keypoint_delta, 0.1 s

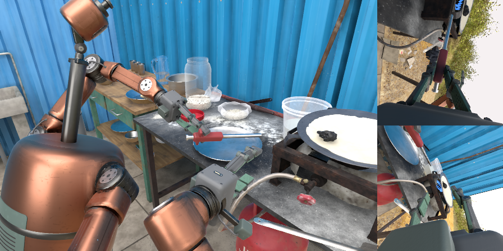R 132 351 483, 63 14 76, 17 -98 4, 69. L 29 377 710, 68 40 -62, 23 -91 -34, 25. Camera 1403, -2 44 90, 100 4 0

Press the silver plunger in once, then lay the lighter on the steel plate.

R500500501500500499501500499 L497502546487562526497512517
